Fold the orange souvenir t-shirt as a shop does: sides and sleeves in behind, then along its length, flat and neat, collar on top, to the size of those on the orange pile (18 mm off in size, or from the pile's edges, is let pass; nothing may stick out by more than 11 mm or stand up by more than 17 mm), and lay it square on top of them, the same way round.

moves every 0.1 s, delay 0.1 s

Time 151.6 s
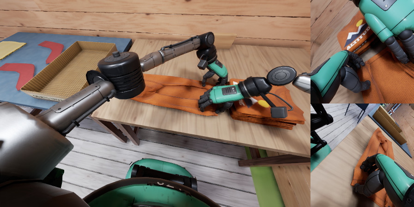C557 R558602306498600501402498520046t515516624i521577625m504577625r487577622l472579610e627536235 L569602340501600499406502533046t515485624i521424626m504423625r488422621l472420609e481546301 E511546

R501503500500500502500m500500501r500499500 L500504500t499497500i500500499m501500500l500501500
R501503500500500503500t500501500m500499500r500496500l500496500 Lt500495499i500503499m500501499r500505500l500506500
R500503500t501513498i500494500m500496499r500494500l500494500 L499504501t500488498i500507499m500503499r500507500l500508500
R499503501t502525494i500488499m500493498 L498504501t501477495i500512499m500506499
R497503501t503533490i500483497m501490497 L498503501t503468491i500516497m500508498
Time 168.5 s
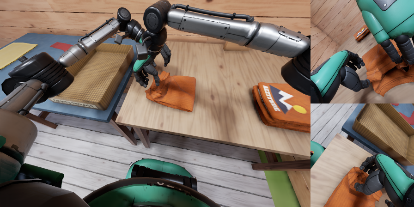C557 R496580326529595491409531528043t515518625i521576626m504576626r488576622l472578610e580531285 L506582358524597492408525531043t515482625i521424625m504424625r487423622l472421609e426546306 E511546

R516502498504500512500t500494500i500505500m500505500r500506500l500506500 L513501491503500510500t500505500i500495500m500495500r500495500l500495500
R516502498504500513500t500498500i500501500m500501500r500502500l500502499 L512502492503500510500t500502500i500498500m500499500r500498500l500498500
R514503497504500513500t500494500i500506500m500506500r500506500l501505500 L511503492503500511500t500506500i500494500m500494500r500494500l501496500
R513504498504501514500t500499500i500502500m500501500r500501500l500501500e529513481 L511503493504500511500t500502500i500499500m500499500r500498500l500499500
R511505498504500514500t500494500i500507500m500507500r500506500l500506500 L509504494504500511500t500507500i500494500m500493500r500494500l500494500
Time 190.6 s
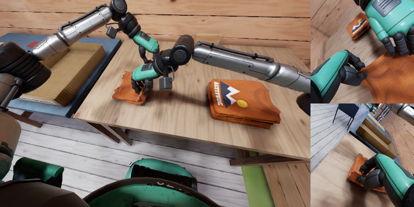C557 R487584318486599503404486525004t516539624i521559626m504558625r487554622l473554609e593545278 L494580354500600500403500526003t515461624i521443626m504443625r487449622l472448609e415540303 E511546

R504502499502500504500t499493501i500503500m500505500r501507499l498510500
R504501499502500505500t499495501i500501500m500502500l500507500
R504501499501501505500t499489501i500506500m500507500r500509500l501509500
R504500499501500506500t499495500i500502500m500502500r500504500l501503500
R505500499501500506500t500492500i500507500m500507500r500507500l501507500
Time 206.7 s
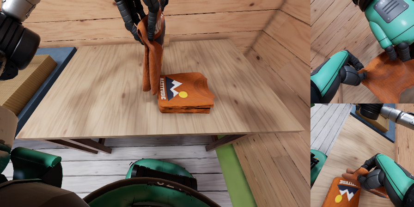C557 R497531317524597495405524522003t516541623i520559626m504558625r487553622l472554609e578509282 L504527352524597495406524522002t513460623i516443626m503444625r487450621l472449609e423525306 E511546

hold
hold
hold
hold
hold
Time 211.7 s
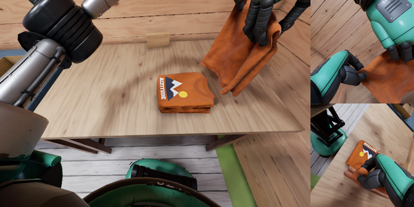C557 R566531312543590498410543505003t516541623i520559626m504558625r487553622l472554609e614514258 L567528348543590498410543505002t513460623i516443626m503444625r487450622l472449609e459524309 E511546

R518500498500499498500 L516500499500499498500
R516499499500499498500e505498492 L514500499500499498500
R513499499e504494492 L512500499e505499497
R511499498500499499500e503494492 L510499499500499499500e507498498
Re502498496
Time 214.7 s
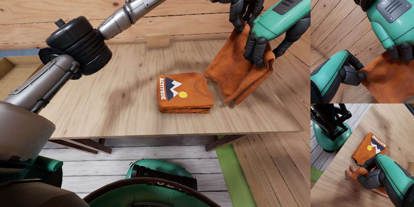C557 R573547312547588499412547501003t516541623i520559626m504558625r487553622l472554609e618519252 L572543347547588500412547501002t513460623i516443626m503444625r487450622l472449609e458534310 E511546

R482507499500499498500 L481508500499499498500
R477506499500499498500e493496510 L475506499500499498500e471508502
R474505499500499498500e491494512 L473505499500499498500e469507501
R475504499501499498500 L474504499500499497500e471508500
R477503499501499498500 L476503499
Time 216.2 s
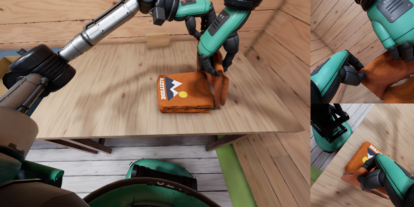C557 R546552311556583501417556499003t516541623i520559626m504558625r487553622l472554609e606515268 L544548347556583501417556499002t513460623i516443626m503443625r487450622l472449609e428545307 E511546

L498500500
hold
hold
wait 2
L500499500
hold
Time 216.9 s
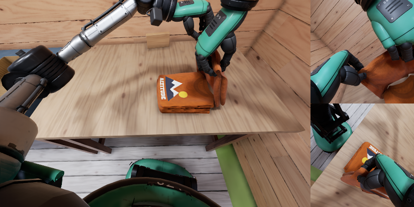C557 R546552311555583501417555499003t516541623i520559626m504558625r487553622l472554609e605515268 L543548347556583501417556499002t513460623i516443626m503443625r487450622l472449609e428545307 E511546

hold
L500499500
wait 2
R496501500500500499500 L495501500500500499500e494499498
R491504499 L491504500
R486506499500500498500 L486507500500499498500
R483508499500500498500 L484509499500500498500
R481510500500500498500e487497510 L481510499500500497500
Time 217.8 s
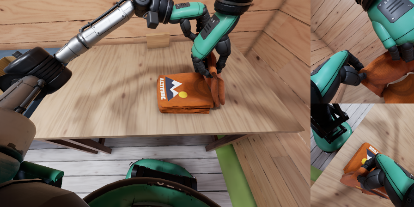C557 R542554311557582501418557499003t516541623i520559626m504558625r487553622l472554609e602516271 L539550347557582501418557498002t513460623i516443626m503443625r487450622l472449609e423547305 E511546

R480513499500500498500 L479513499
R479514499501500497500 L478515499500500497500
R478516499501500497500 L478516499500500497500
R477517499500500496500 L477518500500500497500
R478519499500499496500 L477519499500500497500
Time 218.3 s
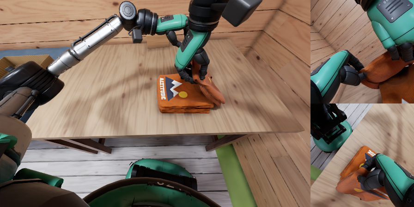C557 R532561311561579501421561499003t516541623i520559626m504558625r487553622l472554609e594516277 L529557347561579501421561498002t513460623i516443626m503443625r487450622l472449609e414553299 E511546

R478519499500499496500 L478520499500500496500
R480520499500500497500 L480521499500500496500e486513486
R482519499500500497500 L482520500500500496500e488511487
R484519500501500496500 L484519500500500496500
R485517500501500496500 L486518500500500497500
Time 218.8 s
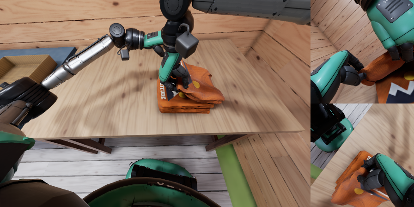C557 R522570311566575501425566498003t516541623i520559626m504558625r487553622l472554609e584518282 L519567347566575502425566498002t513460623i516442626m503443625r487450622l472449609e408560292 E511546

R487516499 L487517499500501497500
R490513499500500498500 L490513499
R493510499e491500503 L493510500500500498500
R496505499 L496506500
hold
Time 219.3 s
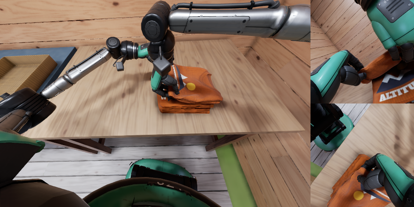C557 R517577311569572501428569499003t516541623i520559626m504558625r487553622l472554609e579520285 L514574346570572501428570499002t513460623i516442626m503443625r487450622l472449609e406564288 E511546

hold
hold
hold
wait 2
R498500500500500499500 L498500499
R497501500 L496502499500500499500
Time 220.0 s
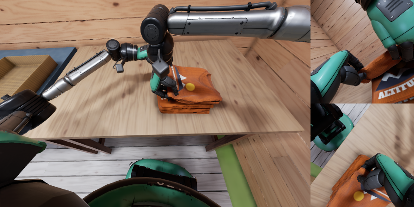C557 R517578311569572501428569499003t516541623i520559626m504558625r487553622l472554609e578520285 L513575346570572502428570499002t513460623i516442626m503443625r487450622l472449609e406564288 E511546

R495503499500500498500 L493504499500500498500
R493504499500500498500 L492506499500500498500
R492505499500500497500 L491507499500500498500
R492505499500500497500 L491508499500500498500
R492506499500500497500 L491510499500500497500
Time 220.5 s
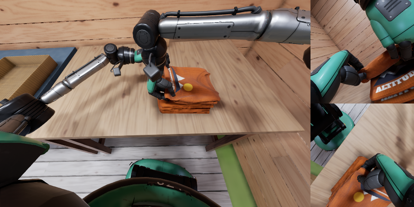C557 R514580310572569501431572498003t516541623i520559626m504558625r487553622l472554609e574521286 L510578346572570502430572499002t513460623i516442626m503443625r487450622l472449609e404567285 E511546

R492506499501500498500 L492510499500500497500
R492506499501500498500 L493511499500500497500
R492506499500500497500 L493510499500500497500
R493506499500500497500 L494510499500500497500
R494506499500500498500 L495509499
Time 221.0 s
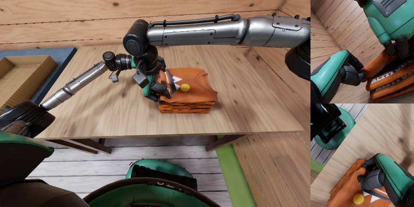C557 R510583310575566501434575499003t516541623i520559626m504558625r487553622l472554609e568522288 L506583346575566502434575499002t513460623i516442626m503443625r487450622l472449609e404570282 E511546

R496505500500500498500 L497507499500500498500
R497504500 L499505499e499501499
L499504499
R499500500
hold
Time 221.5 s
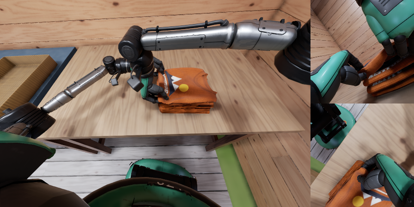C557 R509584310576565501435576499003t516541623i520559626m504558625r487553622l472554609e566522288 L505585345577564502436577499002t513460623i516442626m503443625r487450622l472449609e403571281 E511546

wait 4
R501498500 L502498500
R503497500t502524489i500483494m501492497 L503497500t505474488i503519492m501509496r501500500l500499500
R503497500t501517493i500487495m501494498r500501500l500502500 L504497500t503488496i503510496m501503498r500495500l500495500
R503497499t499504499i500495498m500499499r500505500l500506500 L503497500t502501500i504503498m501500499r500493500l500493500
Rt498493501i499502499m500504500r501508500l500509500 L502497500t502508501i503496499m501495499r500489500l500490500
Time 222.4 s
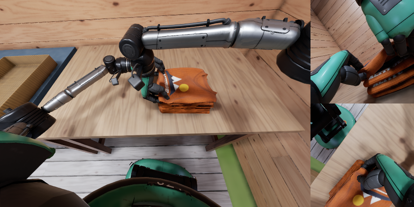C557 R509583310576565501435576499003t517540623i521559626m504558625r487554622l472555609e567522288 L506584345576564502436576499003t514460624i518442626m503443626r487447622l472446609e404571281 E511546

R501497500t498493501i500501500m500502500l500506500 L501497500t501505501i503499500m501499500r500495500l500494500
R501498500t498488501i500505500m500506500r500508500l500507500 L501498499t500510501i502494500m501493500r500492500l500492500
R501498500t499492501i500503500m500503500r500503500l500503500 L501498499t500505500i501497500m500497500r500497500l500496500
Rt500493500i500506500m500506500r500506500l500507500 Lt500507500i500493500m500493500r500493500l500492500
R500498499 L500498500t500503500
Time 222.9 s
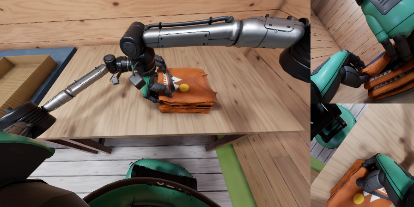C557 R510582310576565501435576499020t515529624i521563625m504564625r488564622l472565609e567522288 L507583345577564502436577499019t515471625i521437625m504437625r487437622l472435609e404571281 E511546

Lt500502500i500497500m500497500
R500499500
hold
Rt500498500i500502500m500502500r500502500l500502500 Lt500502500i500498500m500498500r500498500l500499500
Ll500498500
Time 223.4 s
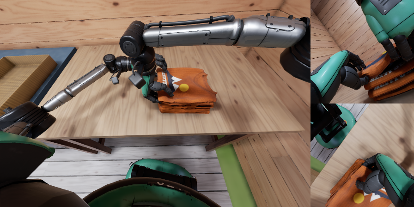C557 R510582310576565501435576499029t515525624i521568625m504569625r488569622l472571609e567522288 L507583345577564502436577499027t515474625i521432625m504432625r487431622l472429609e404571281 E511546

Ri500502500m500502500r500502500l500502500
R497500499500500501500 L498500500t500502500i500499500m500499500r500499500
R494499499500500502500t500499500i500501500m500501500r500501500l500501500 L496500500i500499500m500499500r500499500l500499500
R490499499500500502500r500501500 L493500500
R487499500500500502500t500499500i500501500m500501500r500501500l500501500 L492499499t500501500i500499500m500499500r500499500l500499500
R485500500500500502500 L490499499
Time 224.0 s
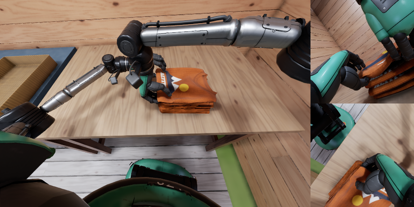C557 R506582310575566501434575499031t515524624i521570625m504570625r488570622l472572609e565522288 L504583345577564502436577499031t515476625i521430625m504430625r487430622l472428609e403570281 E511546

R484500500500500502500t500499500i500501500m500501500r500501500l500501500 L489500499t500501500i500499500m500499500r500499500l501499500
R485500499500500502500 L487501500
R485499499500500502500t500498500i500501500m500501500r500501500l500502500 L487500500t500502500i500498500m500499500r500499500l500499500
R487499499500500502500 L487499500m500499500l500499500
R489499500500501502500i500502500m500502500r500502500 L487500499m500498500r500498500l500498500
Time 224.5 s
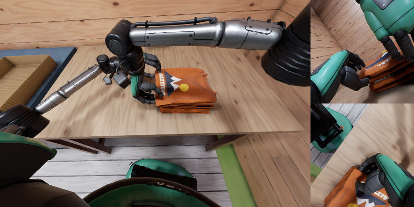C557 R499582310573569501431573498034t515522624i521571625m504571625r488572622l472574609e560523289 L498583345577564502436577499034t515478624i521428625m504429625r487428622l472427609e400569278 E511546

R491498500500502502500i500501500m500501500 L487499499
R492497499501502503500t500498501i500502500m500502500r500502500l500502500 L487499499t500502500i500499500m500498500r500498500l500498500e497502494
R493495499501502503500 L486497499
R494493499500503503500t500498500i500502500m500502500r500502500 L485497500i500498500m500498500r500498500l500498500
R495491498500503502500 L483496500m500499500
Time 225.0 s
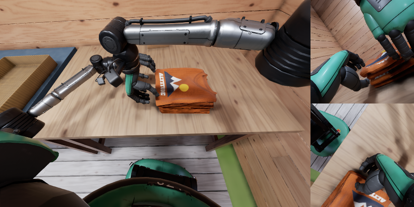C557 R495581310569572499428569501039t514520625i521574625m504574625r488574622l472576609e558523289 L491582345577564502436577499038t514480624i521427625m504426625r487426622l472424609e397569275 E511546

R495490498500503502500t501498500l501502500 L483496500t501502500i500498500m500498500l500498500e496502494
R496489498500503502500i500501500m500501500 L482495499m500499500e496502493
R496489498500503502500l500501500 L483495499
R498492499 L489496499
hold
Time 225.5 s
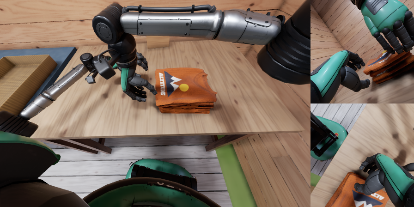C557 R493576309567574496426567505042t515518625i521575626m504575626r488575622l472578609e558522289 L483580345577564502436577499041t515481624i522425625m504425625r487425622l472422609e395569272 E511546

L500500500
hold
hold
Rt504502500i500504500m500501500
Rt529517497i501522499m500512502r500505500l500501500
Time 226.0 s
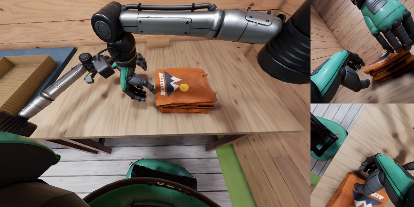C557 R493576309567574496426567505042t516518625i521576626m504575626r488575622l472577609e558522289 L483581345577564502436577499041t515481624i522425625m504425625r487425622l472422609e395569273 E511546

Rt549539485i503542491m500534501r498523500l497508499
Rt548558468i505556478m500558491r497545494l493522494
Rt521565456i504543476m500560479r496557481l490536483
Rt490554461i503526481m500543477r497545477l492533481
Rt489529477i501511490r498521486l496519487
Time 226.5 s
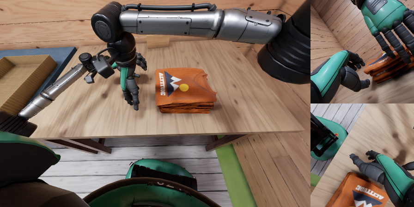C557 R493576309567574496426567505035t568591583i526638603m504645610r484634607l463611596e558522289 L483580345577564502436577499041t515481624i522425625m504425625r487425622l472422609e395569273 E511546

Rt488513491i501506494m501509492r499510491l498508493
Rr499505495l498506494
R501500499500500501500t496502500
R502499499500500503500m500501498
R504499500500501505500t500499500m500502498
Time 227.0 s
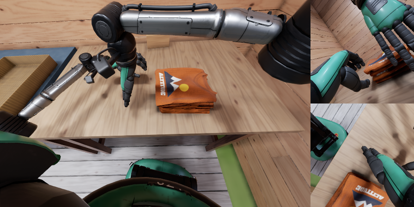C557 R493576308566575496425566505030t556604574i527644597m505653602r482645598l460623585e559522289 L483580345577564502436577499041t515481624i522425625m504425625r487425622l472422609e395569273 E511546

R505499500501501506500t499500500l500500499
R506500500501500507500
R506499500501500508500
R508499500500500509500m500499501
R509499500500501509500
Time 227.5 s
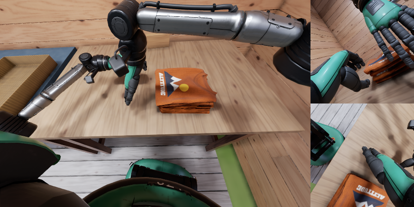C557 R495576309556583496417556506031t555604574i527644597m505655600r482645597l460623585e569524288 L483580345577564502436577499041t515481624i522425625m504425625r487425622l472422609e395569273 E511546

R510500501501501510500l500500501
R511500501501501511500m500499501
R512500500501500512500
R513500500501500512500
R514500500501500512500l500500499
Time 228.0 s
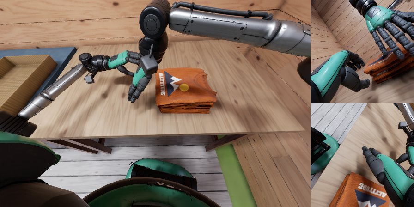C557 R500576309539592498408539507030t555604574i527644597m505653602r482645597l460623585e583529284 L483580345577564502436577499041t515481624i522425625m504425625r487425622l472422609e395569272 E511546

R516501501500501513500l500501499
R517501501501501514500l500500499
R518502502501501515500
R520502502501501516500l500499501
R523504504501501516500e535516472
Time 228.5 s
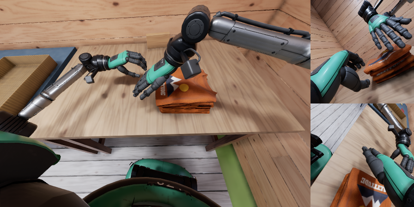C557 R508577310514599499401514509030t555604574i527644597m505653602r482645597l460623585e599537275 L483580345577564502436577499041t515481624i522425625m504425625r487425622l472422609e395569273 E511546

R526505506502501517500
R527507507502502517500
R528508508501502517500
R528509508501502517500
R526510508502501518500
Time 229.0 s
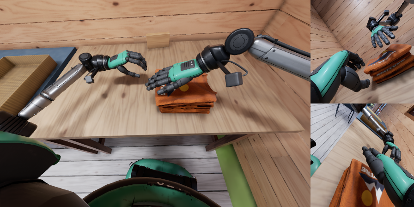C557 R520580313485599502402485512030t555604574i527644597m505653602r482645597l460623585e614546258 L483580345577564502436577499041t515481624i522425625m504425625r487425622l472422609e395569272 E511546

R524512507502501517500
R520514506502502515500
R517516505502502513500
R513518503502502511500
R511520502501501510500
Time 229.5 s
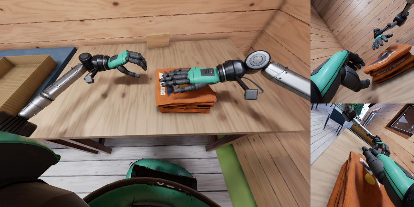C557 R529587316460591506410460513030t555604574i527644597m505653602r482645597l460623585e619555246 L483580345577564502436577499041t515481624i522425625m504425625r487425622l472422609e395569273 E511546

R508520501501501508500
R504518501501501506500e499508494
R501515500
R500512500500500501500
R500511499
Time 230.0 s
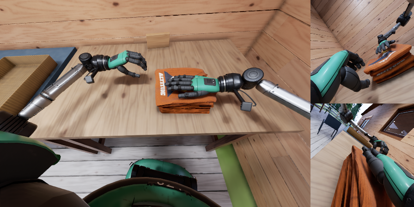C557 R531596317452587508414451514030t555604574i527644597m505653602r482645597l460623585e619559243 L483581345577564502436577499041t515481624i522425625m504425625r487425622l472422609e395569273 E511546

R500509500
R500508500
R500506500
R500505499
R500504500
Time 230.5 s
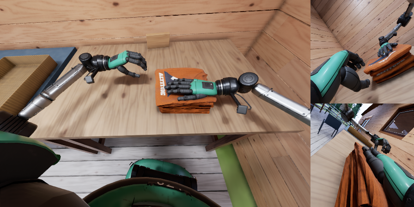C557 R531599317452587508414451514030t555604574i527644597m505653602r482645597l460623585e618561242 L483581345577564502436577499041t515481624i522425625m504425625r487425622l472422609e395569273 E511546

R500504500
R500503500
hold
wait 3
R500501500
R499502500500500501500
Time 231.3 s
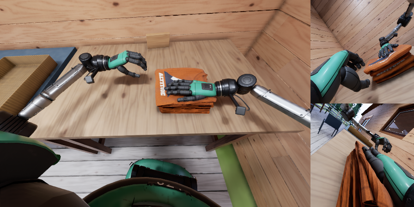C557 R531601317452587508414451514030t555604574i527644597m505653602r482645597l460623585e618561242 L483581345577564502436577499041t515481624i522425625m504425625r487425622l472422609e395569273 E511546

R499504500500500502500
R499505500500500503500
R499505500
R499505500501500502500
R499505500501500502500
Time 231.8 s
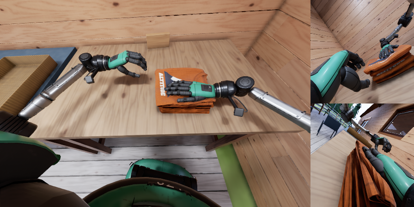C557 R530602317449586508415448514030t555604574i527644597m505653602r482645597l460623585e617563242 L483581345577564502436577499041t515481624i522425625m504425625r487425622l472422609e395569273 E511546

R499505500
R499505500
R499505500500500501500t501500500
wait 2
Rt499500501
hold
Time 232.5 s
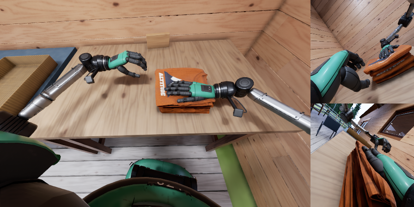C557 R530603317448585508416448513030t556604574i527644597m505653602r482645597l460623585e617564242 L483580345577564502436577499041t515481624i522425625m504425625r487425622l472422609e395569273 E511546

hold
Rt500499501
hold
Rt499500500
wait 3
R500502500
R501499499500500500500
R501495499
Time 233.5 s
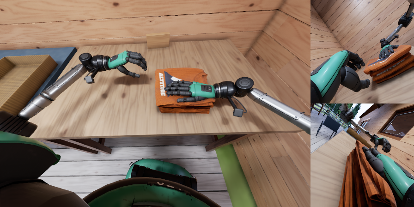C557 R530602317448585508416448514030t555604574i527644597m505653602r482645597l460623585e617563242 L483581345577564502436577499041t515481624i522425625m504425625r487425622l472422609e395569273 E511546

R501491500500500499500
R501487500
R501485500500500498500
R500484501500499497500
R500482504e502489508
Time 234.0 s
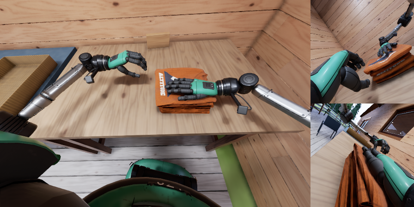C557 R531597317451587508414450514030t555604574i527644597m505653602r482645597l460623585e618560242 L483580345577564502436577499041t515481624i522425625m504425625r487425622l472422609e395569273 E511546

R499481515500498498500
R498481527500497498500
R496484536499496498500
R495490538499497498500
R495496535500497499500
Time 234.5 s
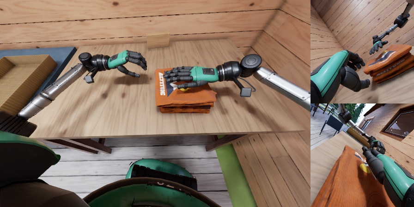C557 R530588328454589505412453510030t555604574i527644597m505653602r482645597l460623585e612558255 L483580345577564502436577499041t515481624i522425625m504425625r487425622l472422609e395569272 E511546

R496500530501497500500
R497503525501497501500
R497505521e483498519
R496506517500498500500
R497506514
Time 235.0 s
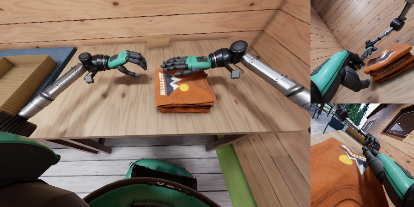C557 R528590342453588503412453506030t555604574i527644597m505653602r482645597l460623585e602558266 L483580345577564502436577499041t515481624i522425625m504425625r487425622l472422609e395569272 E511546

hold
R500501503
hold
hold
hold
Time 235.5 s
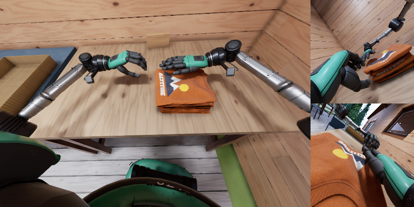C557 R527591345453588502412453505030t555604574i527644597m505653602r482645597l460623585e600558268 L483580345577564502436577499041t515481624i522425625m504425625r487425622l472422609e395569273 E511546

R500503499500500501500
R500505498
R500508498500499501500
R500508498
R499510498500499501500
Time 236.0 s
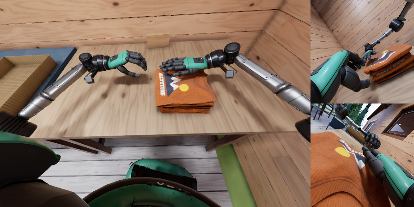C557 R527594344452588502412452504030t555604574i527644597m505653602r482645597l460623585e599560268 L483580345577564502436577499041t515481624i522425625m504425625r487425622l472422609e395569273 E511546

R499511499
R500512499500499501500
R500511499
R500510499500499501500
R499509499
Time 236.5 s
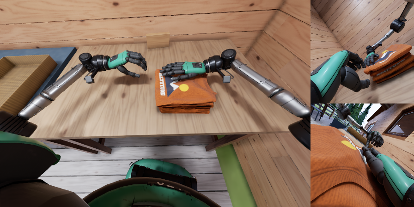C557 R527599344451587501413451503030t555604574i527644597m505653602r482645597l460623585e598563267 L483580345577564502436577499041t515481624i522425625m504425625r487425622l472422609e395569273 E511546

R499508500500499501500
R500507500
R500505500
R500504500
hold
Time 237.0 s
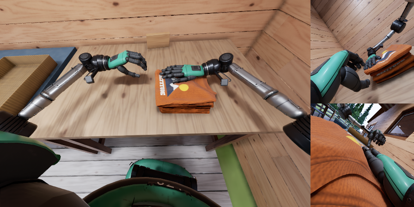C557 R527602344450587501413450502030t555604574i527644597m505653602r482645597l460623585e596564268 L483580345577564502436577499041t515481624i522425625m504425625r487425622l472422609e395569273 E511546

hold
R500500500500499500500
Rt501500500
Rr500499501
hold
Rr501499501
